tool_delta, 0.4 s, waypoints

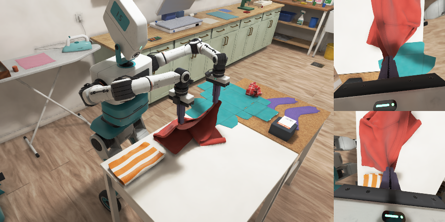R 97 754 955, 5 100 -5, 70 -8 -71, 3. L 314 755 1159, 5 100 -5, -70 7 71, 3. Base. Camera 1099, 2 59 81, 100 -3 0

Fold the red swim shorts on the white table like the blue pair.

R493498445495500500499 L507504444505499500501 B500500500
